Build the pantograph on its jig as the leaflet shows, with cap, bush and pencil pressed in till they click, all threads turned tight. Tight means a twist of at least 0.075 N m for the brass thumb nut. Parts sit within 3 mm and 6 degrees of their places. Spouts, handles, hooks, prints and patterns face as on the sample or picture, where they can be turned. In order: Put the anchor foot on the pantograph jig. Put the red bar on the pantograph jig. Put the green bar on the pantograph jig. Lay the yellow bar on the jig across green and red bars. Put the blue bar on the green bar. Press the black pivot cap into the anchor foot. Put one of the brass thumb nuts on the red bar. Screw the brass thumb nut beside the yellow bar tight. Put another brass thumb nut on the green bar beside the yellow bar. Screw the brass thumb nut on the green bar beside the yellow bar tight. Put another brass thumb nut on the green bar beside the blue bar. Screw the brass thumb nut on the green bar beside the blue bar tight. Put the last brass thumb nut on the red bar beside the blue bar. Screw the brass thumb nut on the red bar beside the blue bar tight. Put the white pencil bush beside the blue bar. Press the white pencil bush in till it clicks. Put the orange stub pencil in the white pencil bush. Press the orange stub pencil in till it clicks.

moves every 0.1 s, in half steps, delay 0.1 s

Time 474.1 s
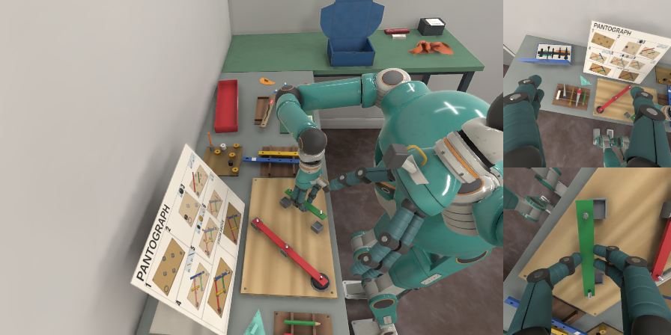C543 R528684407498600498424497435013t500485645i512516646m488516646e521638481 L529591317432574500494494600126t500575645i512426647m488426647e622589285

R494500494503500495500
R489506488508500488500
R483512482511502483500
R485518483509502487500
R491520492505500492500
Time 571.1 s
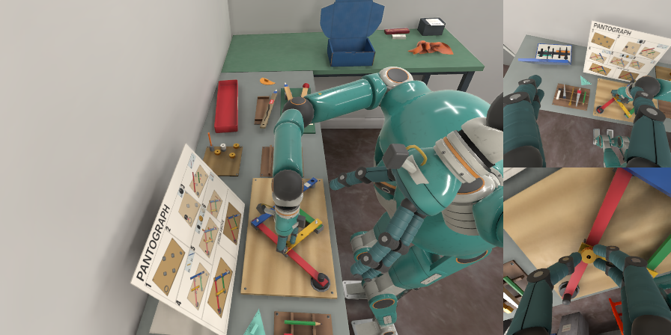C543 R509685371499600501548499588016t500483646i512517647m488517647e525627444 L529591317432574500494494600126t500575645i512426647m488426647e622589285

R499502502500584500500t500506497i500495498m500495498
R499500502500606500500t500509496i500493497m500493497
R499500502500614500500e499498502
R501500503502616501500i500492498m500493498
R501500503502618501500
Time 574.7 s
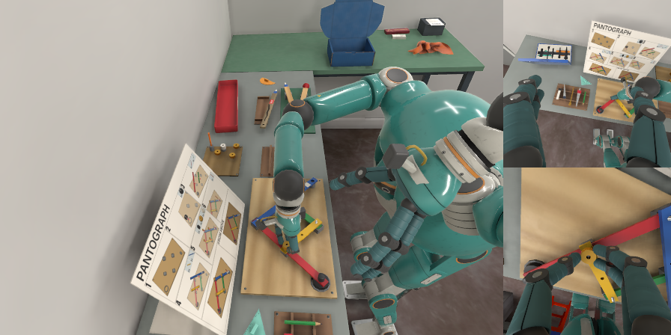C543 R510685371499600501457499590019t500482645i512518647m488518647e525629444 L529591317432574500494494600126t500575645i512426647m488426647e622589285

R502500501500386500500
R502500501500382500500t500497500i500503500m500502500
R502500501500382500500e499494502
R502500501500382500500
R501500503500382500500i500500499
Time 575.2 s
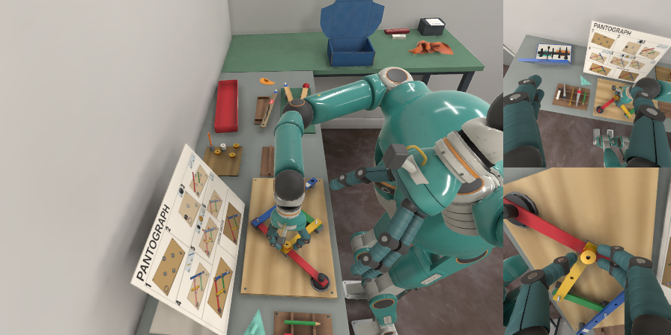C543 R510685372498600501400498507029t500477646i512523647m488523647e525628445 L529591317432574500494494600126t500575645i512426647m488426647e622589285

R499500504501382498500
R499500504500384500500e499494502
R499500502498382499500
R499500502500382500500
R499502502500382500500
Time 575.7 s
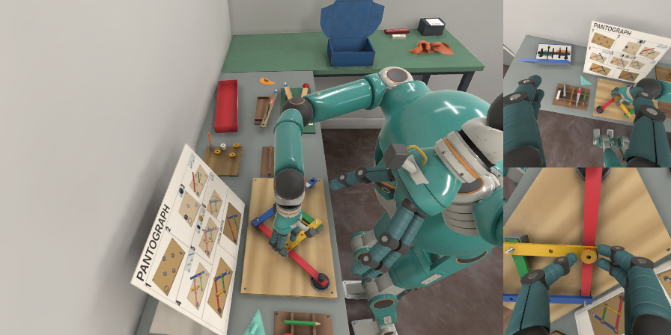C543 R510685372499600501448500414029t500477646i512523646m488523647e524628445 L529591317432574500494494600126t500575645i512426647m488426647e622589285

R497500501500382500500e500494500
R497500501500382500500
R497498501500384500500
R498500499500384500500
R497500498500382500500e501494496
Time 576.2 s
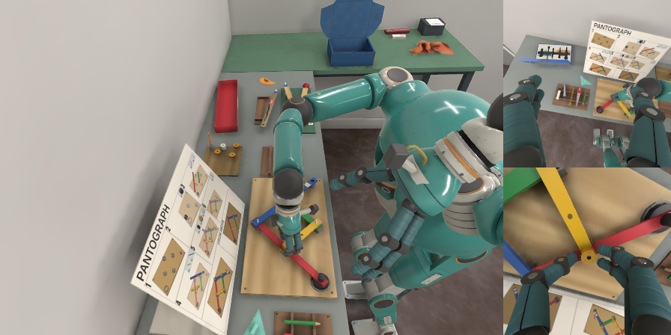C543 R510685373498600501551502414029t500477646i512523646m488523647e524628445 L529591317432574500494494600126t500575645i512426647m488426647e622589285

R498500499500382500500
R498498499500382500500
R499500497500382500500
R499500497500382500500e501496496
R499500497500382500500
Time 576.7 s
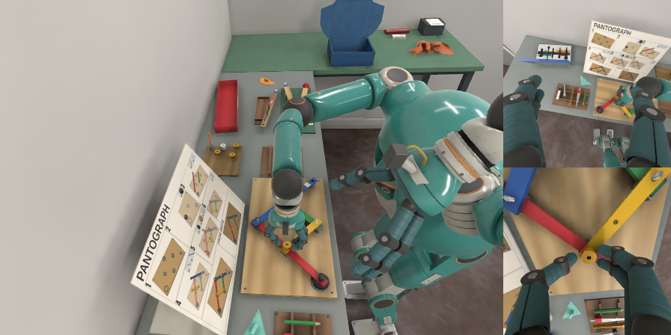C543 R509685372499600501600501506029t500477646i512523646m488523647e525627445 L529591317432574500494494600126t500575645i512426647m488426647e622589285

R499500497500382500500
R501502498500386500500e501498496
R501500498500408500500
R501500498500434500500t500504500i500497500m500495500
R501500498500460500500t500505500i500496500
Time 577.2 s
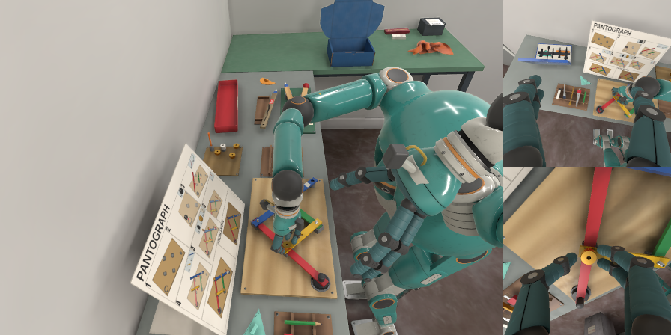C543 R509685371498600501552500586029t500477646i512523646m488522647e525627444 L529591317432574500494494600126t500575645i512426647m488426647e622589285

R500500500500482500500t500505500i500496500m500495500
R500500500500496500500t500505500i500496500m500494500
R500500500500508500500t500505500i500496500m500499500
R500500500500528500500t500503500i500496500
R499500502500548500500t500500499i500496500
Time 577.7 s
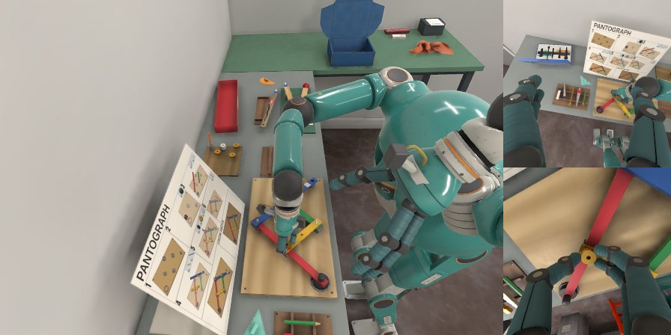C543 R509685371498600501545500589017t500483646i512517646m488518647e525627444 L529591317432574500494494600126t500575645i512426647m488426647e622589285

R499502502500578500500t500503499i500499500m500496499e499496502
R499502502500602500500t500507498i500498499m500493498
R499500502500614500500t500508498i500498499m500493498
R501500503500618500500t500508497i500496498
R501500503500618500500t500508497i500495498m500492497e499498502
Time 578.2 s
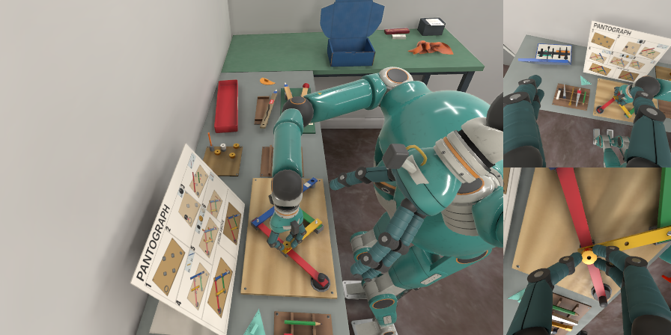C543 R509685372499600501596501527015t500485646i512516646m488517647e525627445 L529591317432574500494494600126t500575645i512426647m488426647e622589285

R501500503500618500500t500509496
R502500501500618500500i500495498
R502500501500618500500
R502500501500618500500t500508497e499498502
R502500501500618500500
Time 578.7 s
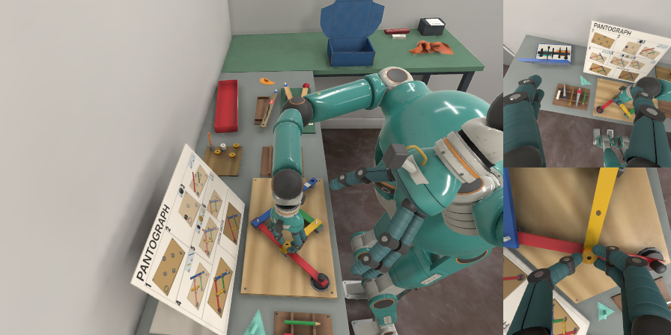C543 R509686372499600501568502427014t500485645i512516646m488517647e524628446 L529591317432574500494494600126t500575645i512426647m488426647e622589285

R503500499500618500500
R503500499500616500500
R503500499500618500500e500498500
R501500498500618500500
R501500498500618500500
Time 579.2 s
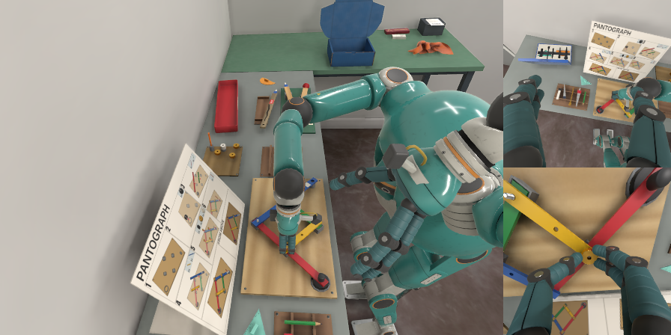C543 R510686372498600501467500406014t500485645i512516646m488517647e524628446 L529591317432574500494494600126t500575645i512426647m488426647e622589285

R501500498501620498500
R499500497501618498500e502498494
R499500497500616500500
R499500497501618503500
R499500497502618501500
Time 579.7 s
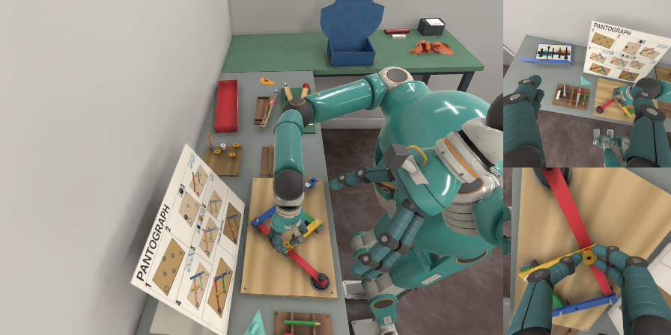C543 R510686372499600501401499486014t500485645i512516646m488517647e525629445 L529591317432574500494494600126t500575645i512426647m488426647e622589285

R499500497500618500500e501498498
R498500499500614500500
R498500499500590500500
R498500499500562500500
R498500499500534500500
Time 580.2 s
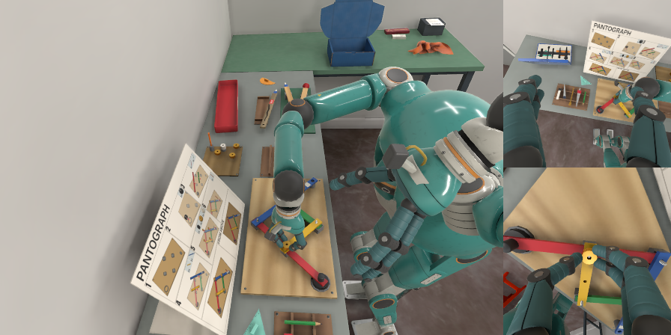C543 R510686371499600501431498573014t500485645i512515646m488517647e525629444 L529591317432574500494494600126t500575645i512426647m488426647e622589285

R500500500
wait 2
Rt500506498i500497499m500493498
Rt500502500i500499500m500498500
Rt500499500i500501500m500501500
Rt500498500i500502500m500502500
Rt500497500i500503500m500503500
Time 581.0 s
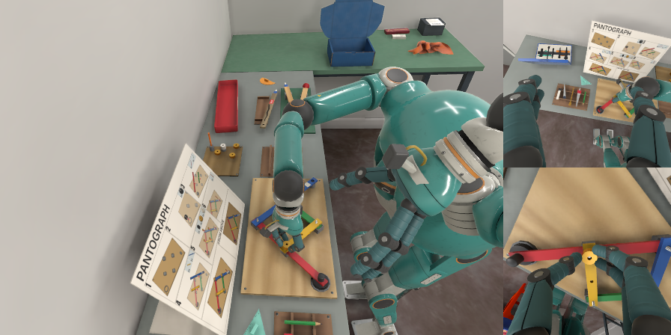C543 R510686371499600501439498579019t500482646i512517646m488520647e525629444 L529591317432574500494494600126t500575645i512426647m488426647e622589285

Ri500503500
Rm500501500
hold
Rt500505500i500497501m500494500
Rt500506500m500493500
Rt500506499i500496500m500493499
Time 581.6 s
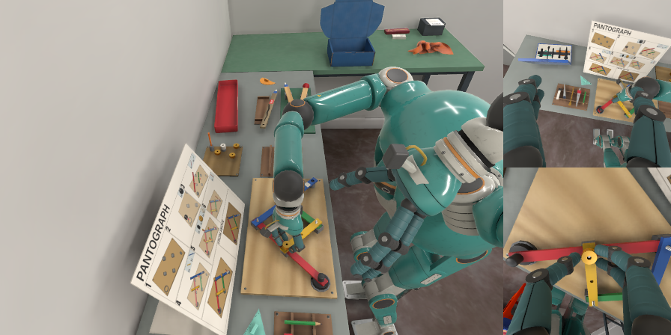C543 R510686371499600501439498579018t500483646i512518647m488518648e525629444 L529591317432574500494494600126t500575645i512426647m488426647e622589285

Rt500505498i500497499m500495498
Rt500515493i500490496m500488495
Rt500523488i500483493m500481492
R500500500500502500500t500525487i500481492m500479491
R500500500500516500500t500525487m500479491
R498502499500532500500
R498502499500542500500
R500502500500548500500i500485494m500478491
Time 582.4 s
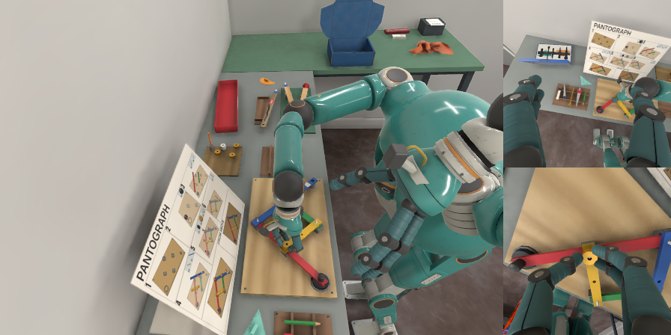C543 R510686371499600501452498588012t500486645i512512645m488518647e525630444 L529591317432574500494494600126t500575645i512426647m488426647e622589285

R502502501500544500500i500489496m500476490e499496502
R503502502500534500500
R504500501500524500500t500523488i500492497m500474489
R504500501500516500500
hold
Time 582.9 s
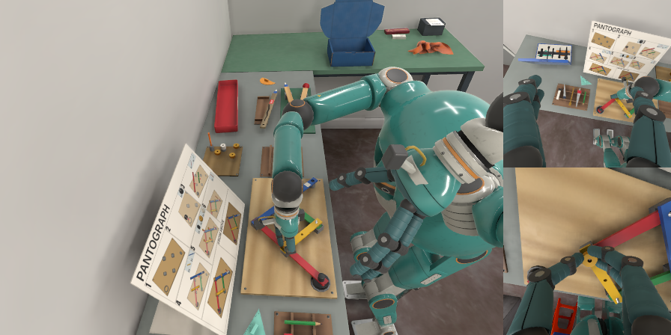C543 R509686371498600501481499598010t500487645i512509644m488520647e525629444 L529591317432574500494494600126t500575645i512426647m488426647e622589285

hold
Rt500518491i500496498m500479492
Rt500506497i500499499m500493498
Rt500499500i500501500m500501500
Rt500498500i500502500m500502500
Rt500497500i500503500m500503500
Rt500496500i500505500m500504500
Rt500493500i500511501
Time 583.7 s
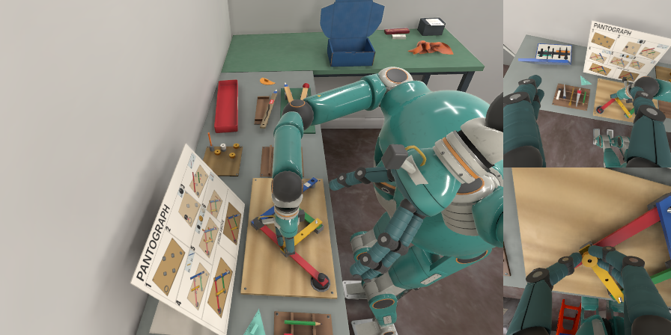C543 R509686371498600501483499599017t500482645i512511644m488524647e525629444 L529591317432574500494494600126t500575645i512426647m488426647e622589285

Ri500514502m500500499
Ri500512502m500498499
Ri500504501m500497499
R500502500i500500501
Ri500498500m500499500
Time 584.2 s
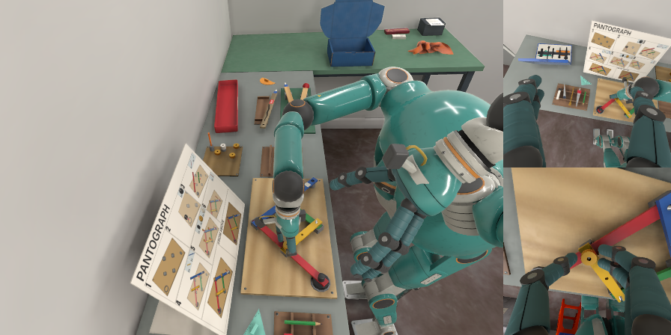C543 R510686371498600501483499599029t500477645i512524646m488523646e525629444 L529591317432574500494494600126t500575645i512426647m488426647e622589285

R500500500
Ri500499500
hold
R500498500t500499500i500501500
R500492500i500501500
R499482502
R498464506500496500500
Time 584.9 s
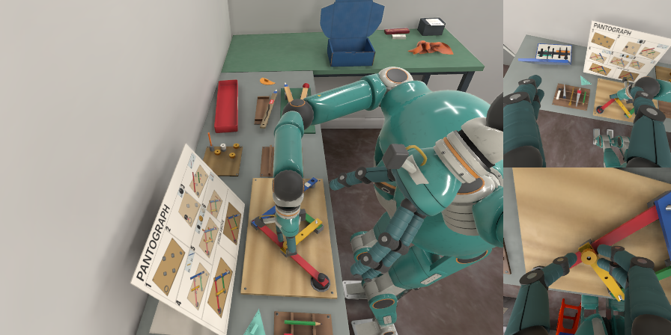C543 R510684371498600501483499599030t500476645i512523646m488523647e525628444 L529591317432574500494494600126t500575645i512426647m488426647e622589285

R493450517500488500500
R483454541500470500500
R472470568500452500500
R464488591500436500500
R460496605498426499500e484498602
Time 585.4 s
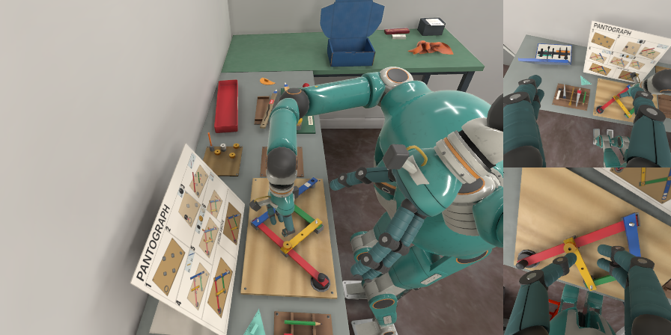C543 R504675385498600501451499587030t500476645i512523646m488523647e521625457 L529591317432574501494494600126t500575645i512426647m488426647e622589285

R456500610498422499500e490498603
R456500610500420500500e498500602
R457500608500420500500
R455500609500420500500
R456502610500420500500
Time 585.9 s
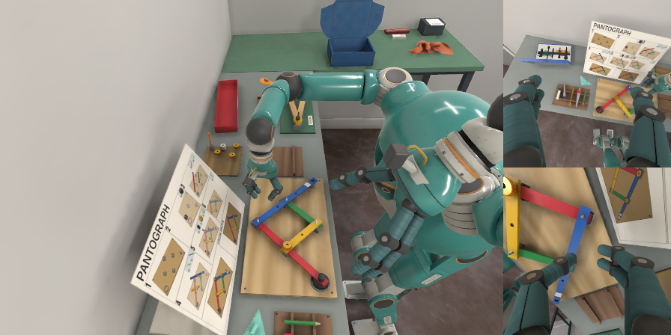C543 R493675415499600499405499532030t500476645i512523646m488523647e521625484 L529591317432574501494494600126t500575645i512426647m488426647e622589285

R456500610499418502500
R456500610499418502500e522494576
R455500609502420501500
R455500609502420501500
R456502607500418500500
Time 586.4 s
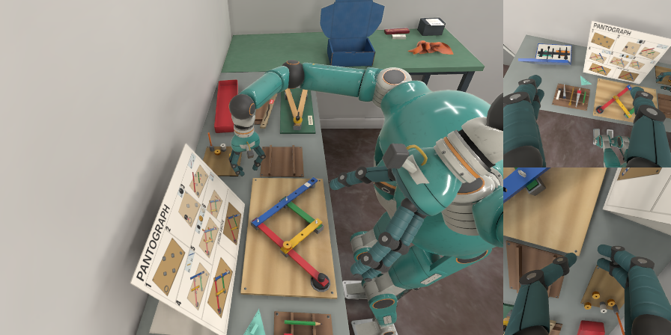C543 R481675445500600499409499459030t500476645i512523646m488523647e527625504 L529591317432574501494494600126t500575645i512426647m488426647e622589285

R456502610500418500500
R457500608501420503500
R457504606501422503500
R460510598502426501500e515496524
R467520579502440501500e511498517
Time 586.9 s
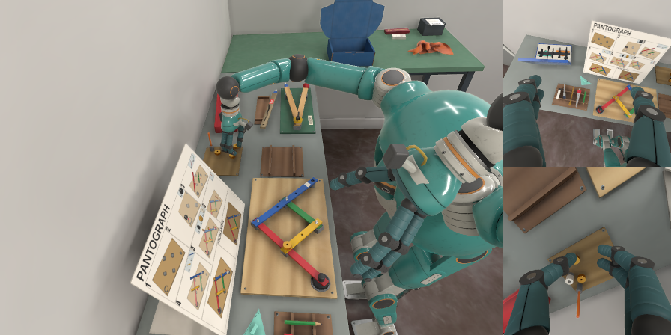C543 R470676474500600500458500409030t500476645i512523646m488523647e533625514 L529591317432574500494494600126t500575645i512426647m488426647e622589285

R477524554501458503500
R489520528500476500500
R495512511500490500500
hold
hold
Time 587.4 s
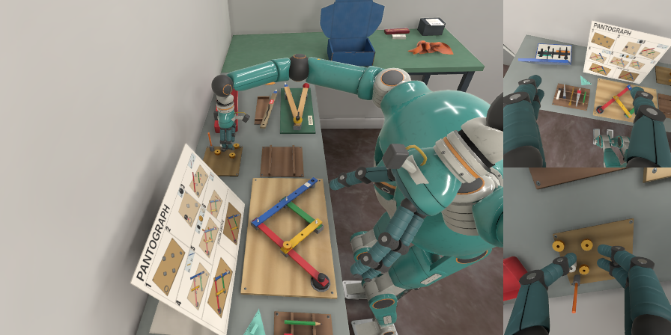C543 R467680482500600500478500402030t500476645i512523646m488523647e534626516 L529591317432574500494494600126t500575645i512426647m488426647e622589285

hold
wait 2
R500506500500492500500
R501512503500482500500
R501528503500482500500
R501540503500486500500
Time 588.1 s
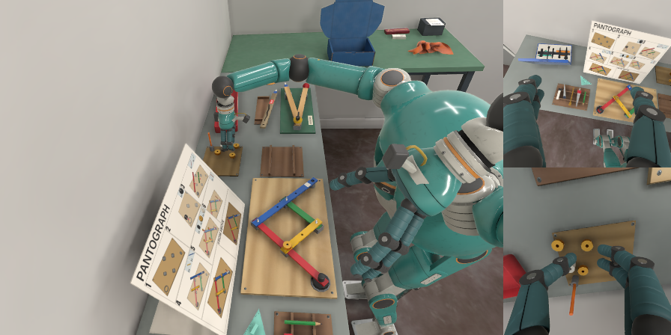C543 R467682482500600500486500401030t500476645i512523646m488523647e534628516 L529591317432574500494494600126t500575645i512426647m488426647e622589285

R500548500500492500500
R500546500
R500532500
R500518500
hold
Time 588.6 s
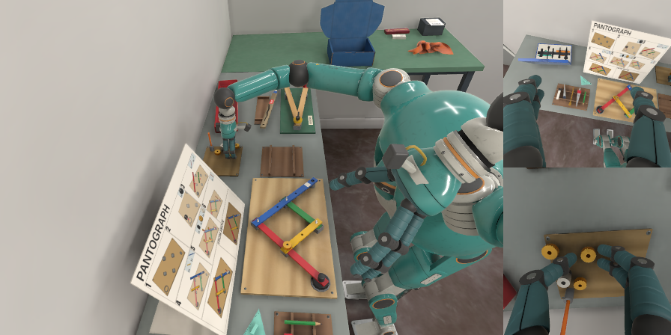C543 R467692482500600500491500400030t500476645i512523646m488523647e534632516 L529591317432574500494494600126t500575645i512426647m488426647e622589285

R500502500
Rt500503500i500496500m500496500
Rt500504500i500495500m500495500
R500500500m500495500
Rt500504500i500495500m500495500
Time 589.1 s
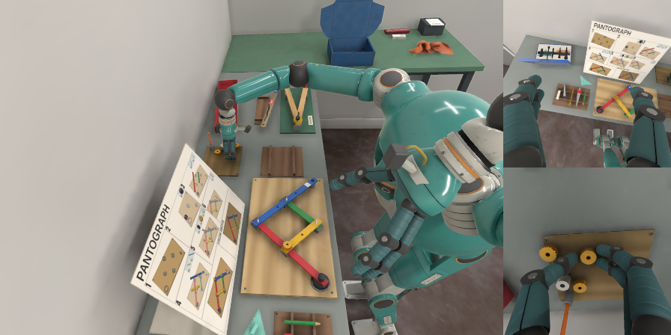C543 R467693482500600500491500400023t500479645i512520646m488519647e534632516 L529591317432574500494494600126t500575645i512426647m488426647e622589285

Rt500504500i500495500m500495500
Rt500504500i500495500m500495500
Rt500499500i500495500m500499500
Rt500502499i500498499m500498499
Rt500507497i500496498m500495497
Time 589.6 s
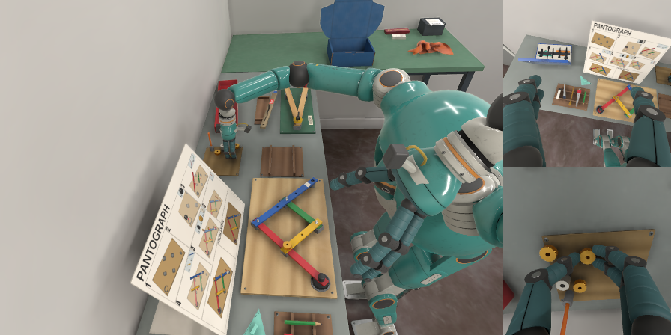C543 R467693482500600500491500400017t500480645i512515647m488515647e534632516 L529591317432574500494494600126t500575645i512426647m488426647e622589285

Rt500510496i500495497m500493497
Rt500508498i500497499m500495499
Ri500497499m500495499
Ri500496499m500494498
hold
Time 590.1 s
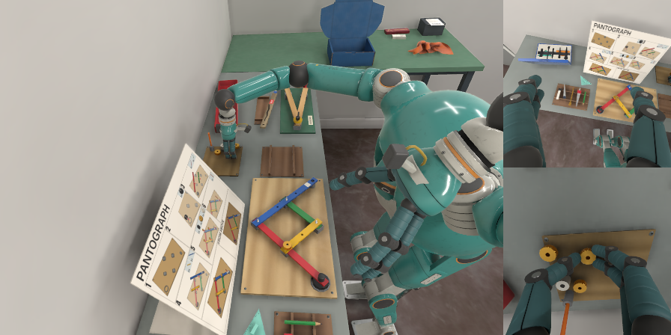C543 R467693482500600500491500400015t500483645i512515646m488515647e534632516 L529591317432574500494494600126t500575645i512426647m488426647e622589285

hold
R500492500t500507497i500495498
R501480498500498500500m500493497
R505456492500492500500
R514436483500482500500t500508497
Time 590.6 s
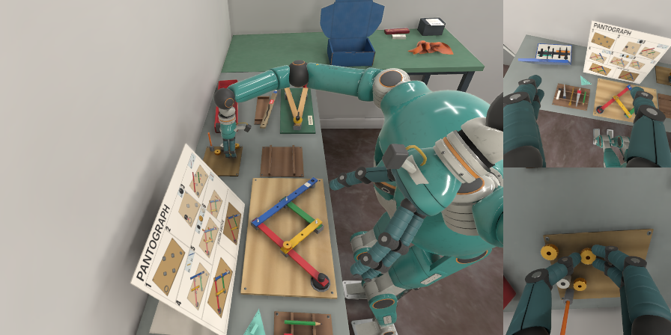C543 R467690482500600500492500400015t500483645i512514646m488515646e534630516 L529591317432574500494494600126t500575645i512426647m488426647e622589285

R532424459500460500500i500495498e502462504
R550424435500436500500t500509497i500494498m500492498e502462501
R564436417500418500500e499470497
R570452407500408500500e493480488
R574474402500402500500m500492497e487492480
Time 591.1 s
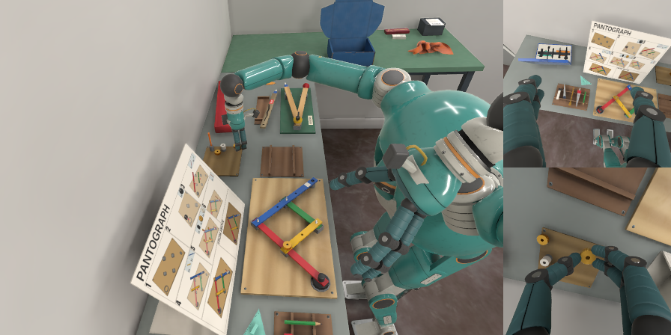C543 R479672466500600500544500410014t500483645i512514646m488515647e534622516 L529591317432574500494494600126t500575645i512426647m488426647e622589285

R575488401498402499500e483500472
R574498402498404499500e480504465
R574500402498402499500
R575500401500402500500
R574500402500404500500
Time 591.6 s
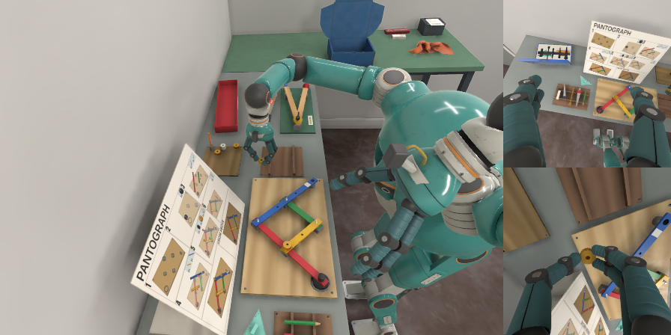C543 R499670439500600500598500481014t500483645i512514646m488514647e528623505 L529591317432574500494494600126t500575645i512426647m488426647e622589285

R574498402498404499500
R574500402498404499500e476500424
R574500402498402499500
R574500402498402499500
R573504404498406499500
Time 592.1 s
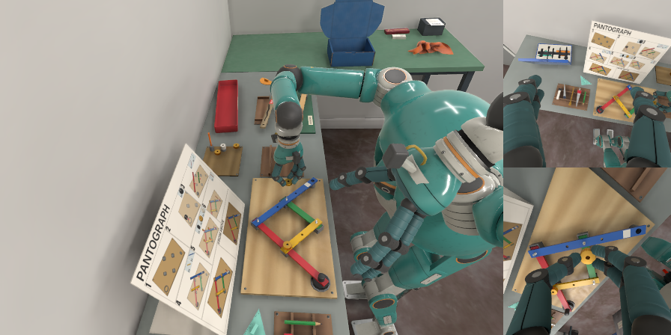C543 R519669412500600501575499566014t500483645i512514646m488514647e521624483 L529591317432574500494494600126t500575645i512426647m488426647e622589285

R568508408497410501500
R556516426497426501500
R541522448498448499500
R521520471498472499500
R507512490498488499500
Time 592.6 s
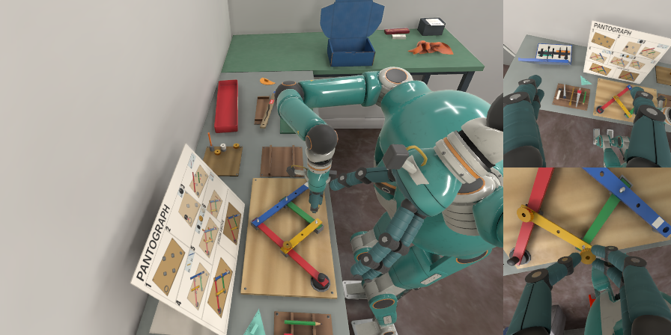C543 R534673392500600501519499598014t500483645i512514646m488514647e520627465 L529591317432574500494494600126t500575645i512426647m488426647e622589285

R501506498
R500502500500500500500
hold
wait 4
R499502502
R497508501
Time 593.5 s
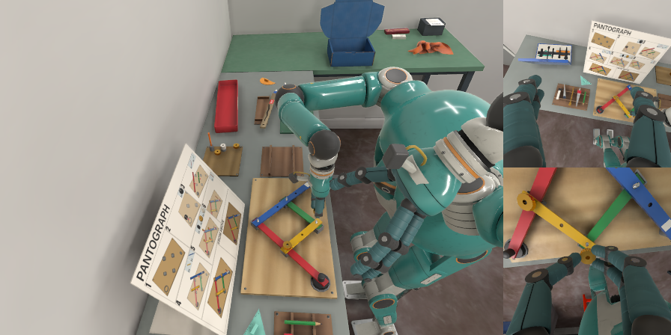C543 R534675392500600500516500599014t500483645i512514646m488514647e521628465 L529591317432574500494494600126t500575645i512426647m488426647e622589285

R498518499498500499500
R498526499
R498530499e499510504
R498528499
R498520499
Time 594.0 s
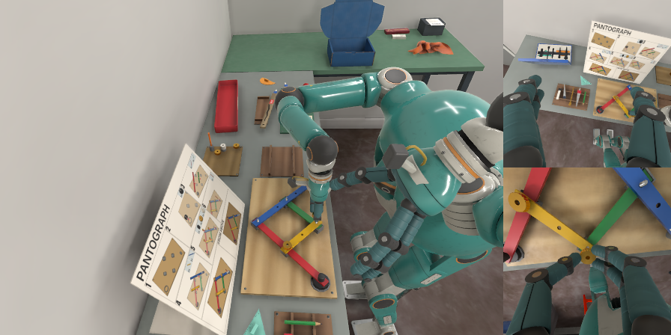C543 R533681392501600500516500599014t500483645i512514646m488514647e520631466 L529591317432574500494494600126t500575645i512426647m488426647e622589285

R498512499
R501506498
R504504498
R504502501
R503502502
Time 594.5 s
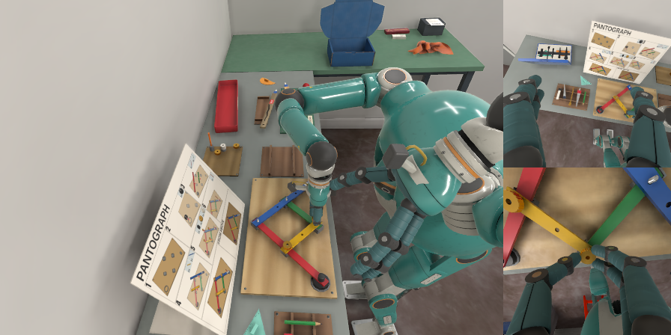C543 R533683391501600499516500599014t500483645i512514646m488514647e521632465 L529591317432574500494494600126t500575645i512426647m488426647e622589285

R499500504
R498500503
R497502501
R497502498
R499502497
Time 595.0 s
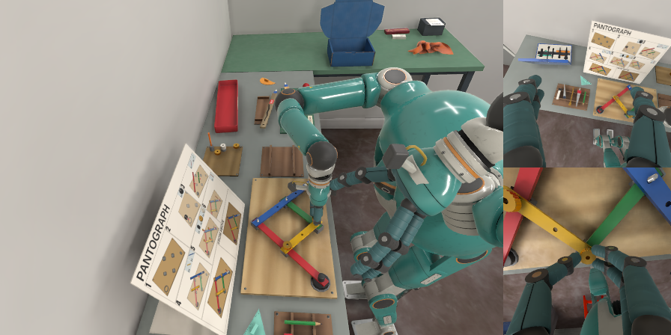C543 R533684392501600499516500599014t500483645i512514646m488514646e521632466 L529591317432574500494494600126t500575645i512426647m488426647e622589285

R501502498
R503504499
R500504500
R499504502
R499504502
